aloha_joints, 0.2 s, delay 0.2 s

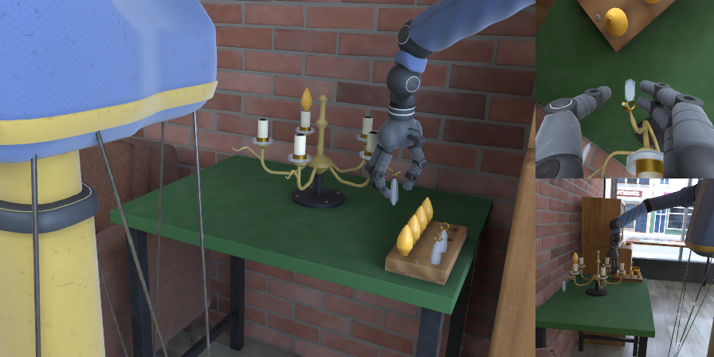R joints 83 54 -111 110 -60 -19 1, 680 -328 96, 14 2 -99, -79 61 -10, 45, tips 0 -34 177, 15 34 178, -15 33 178. Torso joints 838. Base. Camera -544 -728 520, 80 51 -32, 54 -84 2
[1.455, 0.937, -1.940, 1.927, -1.055, -0.327, 0.010, 0.30, 0.000, -0.034, 0.177, 0.015, 0.034, 0.178, -0.015, 0.033, 0.178, 0.838, 0.000, 0.000, 0.000]

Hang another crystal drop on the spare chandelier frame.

[1.457, 0.939, -1.938, 1.930, -1.058, -0.326, 0.012, 0.31, 0.000, -0.036, 0.177, 0.015, 0.035, 0.178, -0.015, 0.035, 0.178, 0.838, 0.000, 0.000, 0.000]
